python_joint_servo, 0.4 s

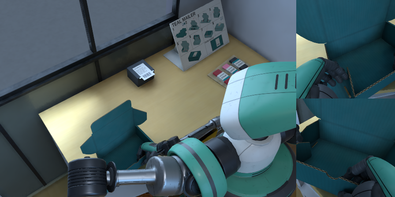R joints 45 5 -91 96 6 -63 99, 311 229 30, -11 44 -89, 98 19 -3, 0, tips 16 41 123, 24 53 124, 4 53 124, -12 54 120, -27 52 109. L joints -28 121 -38 113 64 30 64, 300 378 60, -10 -52 -85, -99 1 10, 62, tips 15 -8 124, 21 -85 125, 5 -86 125, -12 -86 122, -28 -88 109. Torso joints 302. Base. Camera -189 484 1205, 54 -31 -78, -50 -86 0
right.servo_j([0.790, 0.087, -1.594, 1.678, 0.102, -1.106, 1.721])
right.gripper.move(0.000)
right.move_thumb(0.016, 0.041, 0.123)
right.move_index(0.024, 0.053, 0.124)
right.move_middle(0.004, 0.053, 0.124)
right.move_ring(-0.012, 0.054, 0.120)
right.move_little(-0.027, 0.052, 0.109)
left.servo_j([-0.496, 2.109, -0.661, 1.973, 1.122, 0.522, 1.116])
left.gripper.move(0.062)
left.move_thumb(0.015, -0.008, 0.124)
left.move_index(0.021, -0.085, 0.125)
left.move_middle(0.005, -0.086, 0.125)
left.move_ring(-0.012, -0.086, 0.122)
left.move_little(-0.028, -0.088, 0.109)
torso.move(0.302)
base.move(0.000, 0.000, 0.000)

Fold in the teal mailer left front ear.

right.servo_j([0.781, 0.087, -1.597, 1.666, 0.100, -1.095, 1.730])
right.move_thumb(0.016, 0.066, 0.111)
right.move_index(0.020, 0.038, 0.117)
right.move_middle(0.005, 0.046, 0.121)
right.move_ring(-0.012, 0.051, 0.119)
right.move_little(-0.026, 0.050, 0.108)
left.servo_j([-0.183, 2.025, -0.854, 2.217, 1.638, 0.275, 0.547])
left.move_index(0.021, -0.087, 0.125)
left.move_middle(0.004, -0.086, 0.125)
torso.move(0.301)
